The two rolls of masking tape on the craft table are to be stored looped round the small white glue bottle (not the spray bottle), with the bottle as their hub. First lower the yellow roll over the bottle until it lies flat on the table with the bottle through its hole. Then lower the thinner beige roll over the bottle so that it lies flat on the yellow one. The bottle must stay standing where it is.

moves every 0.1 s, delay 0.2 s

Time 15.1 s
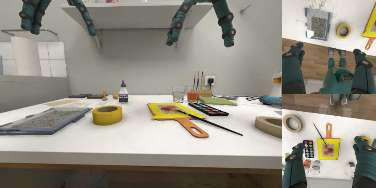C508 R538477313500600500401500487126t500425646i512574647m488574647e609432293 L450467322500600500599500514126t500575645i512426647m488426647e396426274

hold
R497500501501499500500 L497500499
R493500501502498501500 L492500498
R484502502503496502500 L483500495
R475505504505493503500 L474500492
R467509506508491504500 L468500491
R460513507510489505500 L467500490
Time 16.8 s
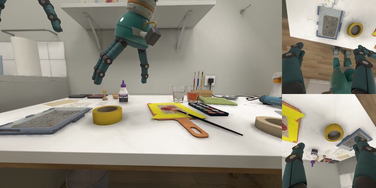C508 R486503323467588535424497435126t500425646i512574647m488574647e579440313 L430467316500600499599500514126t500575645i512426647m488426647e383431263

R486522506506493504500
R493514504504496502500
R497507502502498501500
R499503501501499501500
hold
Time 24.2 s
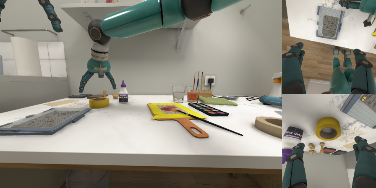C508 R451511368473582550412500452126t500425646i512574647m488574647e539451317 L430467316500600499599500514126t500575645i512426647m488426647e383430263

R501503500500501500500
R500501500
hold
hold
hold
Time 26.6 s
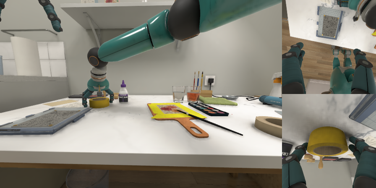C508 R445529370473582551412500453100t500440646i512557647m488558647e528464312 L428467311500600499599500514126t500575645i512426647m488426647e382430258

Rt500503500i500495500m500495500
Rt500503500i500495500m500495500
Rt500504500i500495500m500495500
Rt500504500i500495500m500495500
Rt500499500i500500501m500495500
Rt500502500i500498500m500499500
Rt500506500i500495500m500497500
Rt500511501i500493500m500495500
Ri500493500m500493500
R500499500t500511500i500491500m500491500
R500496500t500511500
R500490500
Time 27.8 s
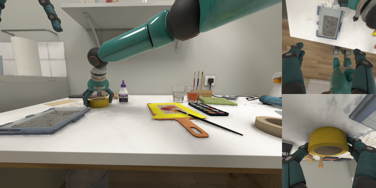C508 R445529370473582551412500453089t500445646i512551647m488550646e528464312 L428467311500600499599500514126t500575645i512426647m488426647e382431258

R501480501500499500500
R501471501500497500500
R503462502500496500500
R505456502500495500500e510478500
R510453505500495500500e514474499
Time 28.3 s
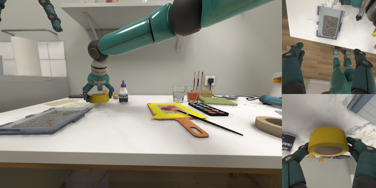C508 R446519370472582550413500451089t500445645i512551647m488550646e531458313 L428467311500600499599500514126t500575645i512426647m488426647e382431258

R515454508500495500500
R522460513500495500500
R528468516500495500500
R529479517500495500500
R526489514500496500500
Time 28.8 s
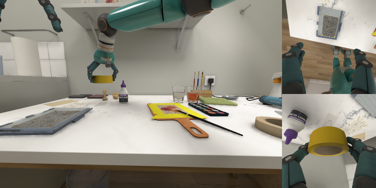C508 R457495379468582547418500443089t500445645i512551647m488550646e544447317 L430467316500600500599500514126t500575645i512426647m488426647e383430263

R518495510
R510498506500499500500
R504499503
hold
R501499501
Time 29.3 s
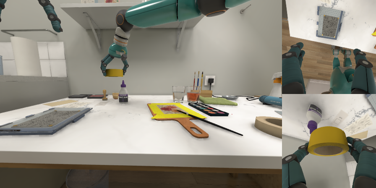C508 R467491385465582546421500439089t500445645i512551647m488550646e550447318 L430467316500600499599500514126t500575645i512426647m488426647e383430263

hold
R500500500
hold
hold
R504500502
R509501505
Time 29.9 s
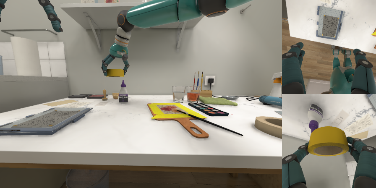C508 R467491385465582546421500439089t500445645i512551647m488550646e551448318 L430467316500600499599500514126t500575645i512426647m488426647e383430263

R517504510e512501501
R522510513e516505502
R519520511499500501500e516511503
R513530507e511513504
R506534503
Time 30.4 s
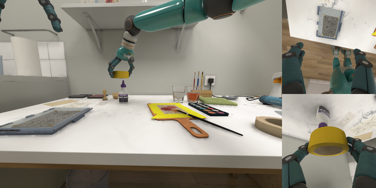C508 R476495390465582545421500439089t500445645i512551647m488550646e557450319 L430467316500600500599500514126t500575645i512426647m488426647e383430263

R502535501
R500536500
R499536500
R500535500
R500533500
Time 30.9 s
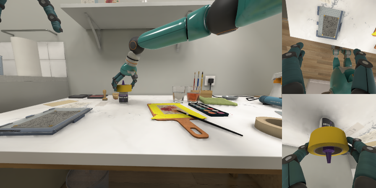C508 R477515391465582545421499439089t500445645i512551647m488550646e559460321 L430467316500600499599500514126t500575645i512426647m488426647e383430262

R500526500e498510501
R500518500
R500511500
R500509500
hold
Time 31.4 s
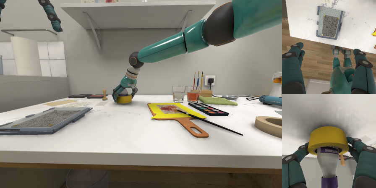C508 R474528387464582545421499439089t500445645i512551647m488550646e556465318 L428467311500600499599500514126t500575645i512426647m488426647e382431258

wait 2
R500501500t500508501i500493500m500494500
Rt500503500i500498500m500498500
Rt500499500i500501500m500501500
Rt500498500i500502500m500502500
Rt500497500i500503500m500503500
Rt500496500i500504500m500504500
Rt500490500i500513500m500512500
Rt500493500i500514500
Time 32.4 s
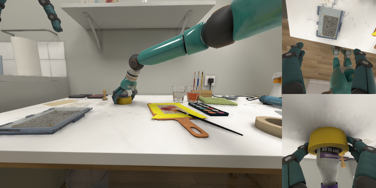C508 R477529391465582545421499439093t500442645i512553647m488552646e558466322 L430467316500600499599500514126t500575645i512426647m488426647e383430263

Ri500512499
Ri500502500
Ri500498500
hold
R501499499
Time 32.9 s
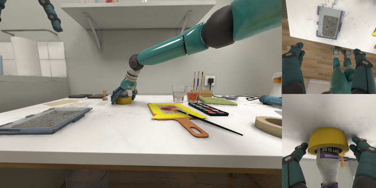C508 R474530387464582545421499439114t500434645i512567646m488564647e555467318 L428467311500600499599500514126t500575645i512426647m488426647e382431258

R502496497
R505492494
R511486488
R518481483
R527480477500499499500
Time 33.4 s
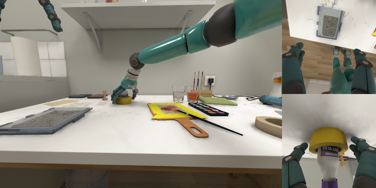C508 R476527384464582545421499439113t500434645i512565647m488564647e560464318 L428467311500600499599500514126t500575645i512426647m488426647e382431258

R534482472
R539484471499498499500e546481487
R541488470499496499500e546483484
R542491470498496499500
R543492471498496499500
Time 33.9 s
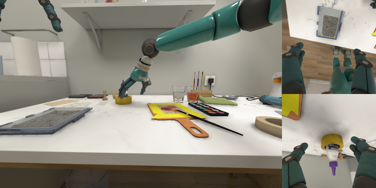C508 R493517371464582544423500437113t500434645i512565647m488564646e583454312 L428467311500600499599500514126t500575645i512426647m488426647e382430258

R543494471498496499500
R542494471499496498500
R543495471499496498500
R543495471498496499500
R543496472498496499500
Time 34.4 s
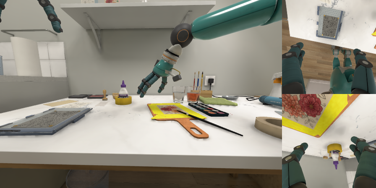C508 R517514360463584541426501432113t500434645i512565647m488564646e605451305 L430467316500600499599500514126t500575645i512426647m488426647e383430262

R543497472498496499500
R543498472499496498500
R543498472499496498500
R543499472498496499500
R543499472498496499500
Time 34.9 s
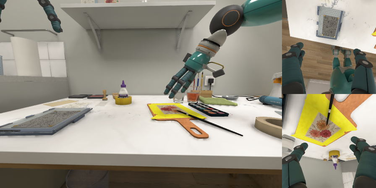C508 R543511343462585536432501427113t500434645i512565647m488564646e629450278 L430467316500600499599500514126t500575645i512426647m488426647e383430262

R543499472499496499500
R543500472499496499500e514506447
R543501472498496498500e511509448
R543502472498496498500e507510449
R544503473499496498500
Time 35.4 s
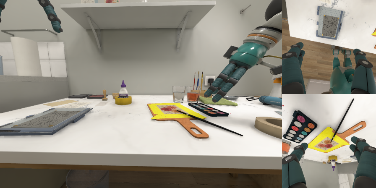C508 R567511327461587531437500422113t500434645i512565647m488564646e638452248 L430467316500600499599500514126t500575645i512426647m488426647e383431263

R543503473499496499500
R543505473499496499500
R542507474499496499500
R536508478499497498500
R528510482499497498500
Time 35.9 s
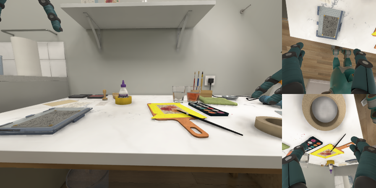C508 R591513311461588527443500418113t500434645i512565647m488564646e637456222 L430467316500600499599500514126t500575645i512426647m488426647e383430263

R517510489499498499500
R507509496
R502506500
hold
R500500500
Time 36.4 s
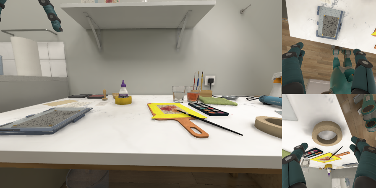C508 R602517304462589525446500416113t500434645i512565647m488564646e635457216 L430467316500600499599500514126t500575645i512426647m488426647e383430263

hold
hold
R498504501t500493500i500507500m500507500
R496508503
R493515506i500505500
R491520507500499500500
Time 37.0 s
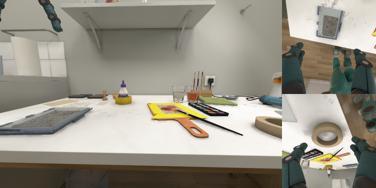C508 R601519305462589525446500416124t500429645i512570647m488570646e636457217 L430467316500600499599500514126t500575645i512426647m488426647e383430263

R492520506
R494517505500500500500
R496512503
R497508502
R499505501
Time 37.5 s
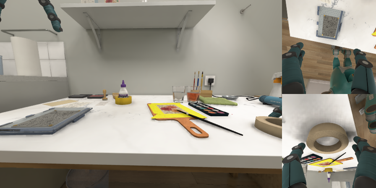C508 R597528308461589524447500415126t500427645i512571647m488571646e637456223 L430467316500600499599500514126t500575645i512426647m488426647e383430263

hold
hold
Rt500507500i500494500m500494500
hold
Rm500495500
Rt500503500i500493501m500495500
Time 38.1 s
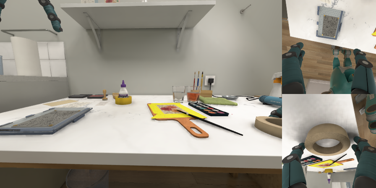C508 R597530308461589524447500416119t500432645i512570646m488566647e637456225 L430467316500600499599500514126t500575645i512426647m488426647e383430263

Ri500492501m500495500
Rt500502500i500492501m500495500
Rt500503500i500492501m500495500
Ri500492501m500495500
Rt500503500i500492501m500495500
Rt500503500i500492501m500495500
Rt500498500i500492501m500500501
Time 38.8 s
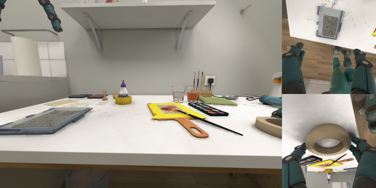C508 R597530308461589524446499416106t500437645i512562645m488558647e637455225 L430467316500600499599500514126t500575645i512426647m488426647e383430263

Ri500492501m500501500
Ri500492501
Ri500492501
Ri500492501
Ri500491501
hold
Ri500492501
Ri500491501
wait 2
Ri500492501
Ri500492501
hold
Rt500505500i500496501m500498500
Rt500508501i500493501m500496500
Rt500511502i500490502m500493501
Rt500511502i500487502m500492501
R500499501i500488501m500491501
R499494501t500510501i500488501
R496486503i500487501
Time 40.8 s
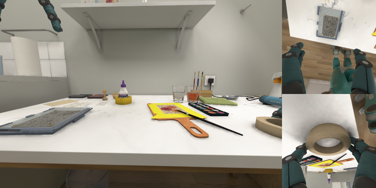C508 R597530308461589524446499416101t500439646i512556646m488557646e637455225 L430467316500600499599500514126t500575645i512426647m488426647e383430263

R490478506m500492501e501502502
R482473513
R473471519500501500500
R466473523
R462476525500502500500
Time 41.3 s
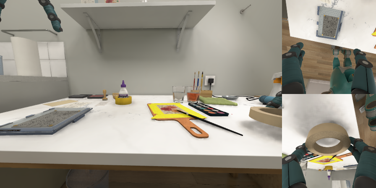C508 R591519313462589524446500416100t500438645i512555646m488556647e638455230 L430467316500600500599500514126t500575645i512426647m488426647e383430263

R461479527
R461482527500502500500
R460484528
R460485528501502500500
R459486528501502500500
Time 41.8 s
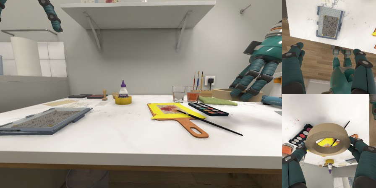C508 R572509325463589525444500417100t500438645i512555646m488556647e637451250 L430467316500600499599500514126t500575645i512426647m488426647e383430263

R459487528501502500500
R459488528500502500500
R459489528500502501500e473492544
R459489528501502501500e470490540
R459489528501502500500
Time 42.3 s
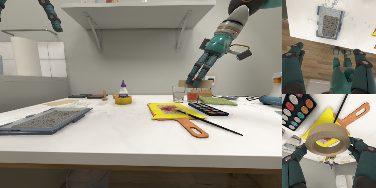C508 R547501343464589526441500420100t500438645i512555646m488556647e625447282 L430467316500600499599500514126t500575645i512426647m488426647e383430263

R459491529
R458492529500502500500
R458493528
R458493528501502501500
R458493529501502501500e457496525
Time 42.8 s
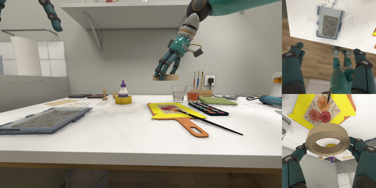C508 R522496355465590527438500421100t500438645i512555646m488556647e603444299 L428467311500600499599500514126t500575645i512426647m488426647e382430258

R459494529501502500500e455496522
R458494529501502500500e452498520
R458495529500502500500e450501517
R458496529500502500500
R458497528501502500500
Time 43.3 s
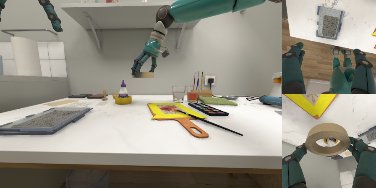C508 R501492375466589529435500424100t500438645i512555646m488556647e579443315 L430467316500600500599500514126t500575645i512426647m488426647e383430263

R462497526
R468498523501501501500
R476498517501502501500
R485499511
R493499506t500512502i500489501
